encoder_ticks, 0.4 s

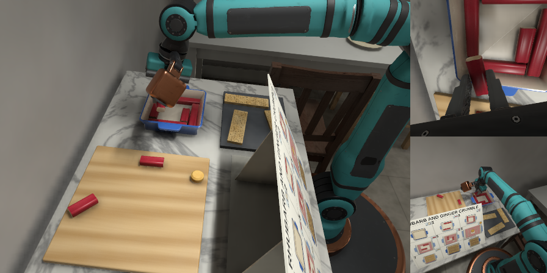R joints -1 -5 104 6 69 -108, 647 29 94, 20 11 -97, -93 -28 -22, 23. Base. Camera 466 681 606, 5 -72 -69, -99 -15 7
2042,1988,3236,2121,2836,815,23,0,0,2048

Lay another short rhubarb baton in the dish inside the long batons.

2099,1976,3270,2102,2781,907,17,0,0,2048
